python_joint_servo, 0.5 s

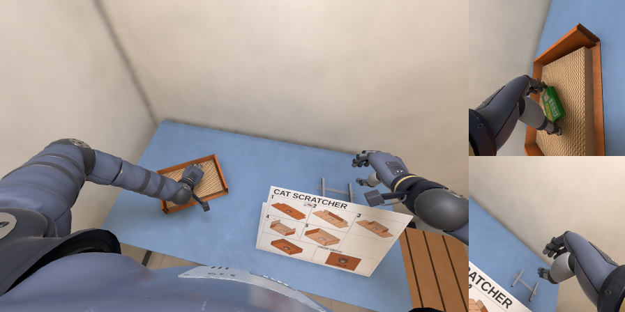R joints 36 82 -68 132 8 -41 76, 455 -281 344, 29 6 -96, 94 18 29, 31, tips 14 24 124, 21 69 125, 4 70 125, -13 70 122, -27 73 110. L joints 50 40 -120 87 -13 -57 91, 452 276 51, 17 42 -89, -95 32 -3, 92, tips 15 7 124, 21 -100 126, 4 -100 125, -13 -101 122, -27 -100 105. Torso joints 931. Base. Head 12 57. Camera 118 14 849, 53 11 -84, 21 -98 0
right.servo_j([0.635, 1.431, -1.187, 2.308, 0.133, -0.718, 1.320])
right.gripper.move(0.031)
right.move_thumb(0.014, 0.024, 0.124)
right.move_index(0.021, 0.069, 0.125)
right.move_middle(0.004, 0.070, 0.125)
right.move_ring(-0.013, 0.070, 0.122)
right.move_little(-0.027, 0.073, 0.110)
left.servo_j([0.876, 0.693, -2.087, 1.513, -0.224, -1.000, 1.587])
left.gripper.move(0.092)
left.move_thumb(0.015, 0.007, 0.124)
left.move_index(0.021, -0.100, 0.126)
left.move_middle(0.004, -0.100, 0.125)
left.move_ring(-0.013, -0.101, 0.122)
left.move_little(-0.027, -0.100, 0.105)
torso.move(0.931)
base.move(0.000, 0.000, 0.000)
head.move(0.209, 1.000)

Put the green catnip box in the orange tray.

right.servo_j([0.632, 1.431, -1.188, 2.308, 0.126, -0.718, 1.325])
right.move_thumb(0.015, 0.024, 0.124)
right.move_middle(0.004, 0.069, 0.126)
left.servo_j([1.022, 0.881, -2.103, 1.922, -0.153, -1.176, 1.450])
left.gripper.move(0.093)
left.move_middle(0.004, -0.101, 0.125)
left.move_ring(-0.013, -0.102, 0.122)
left.move_little(-0.028, -0.101, 0.105)
torso.move(0.932)
